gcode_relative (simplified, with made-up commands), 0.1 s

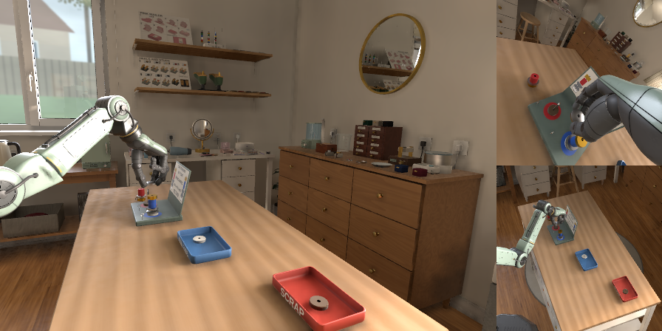R 377 608 116, 1 0 -100, 58 82 1, 26, tips 18 34 148, 32 78 150, 7 79 149, -14 51 68. Base. Camera 698 -331 345, 0 98 -18, 100 0 2

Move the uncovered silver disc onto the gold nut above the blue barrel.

G91 G1 X5.0 Y-11.8 Z-5.0 A0.0 B0.0 C0.0 S10.6
M100 (thumb) -0.8 -4.0 2.1
M100 (index) 0.7 3.0 0.0
M100 (middle) -0.3 2.3 0.9
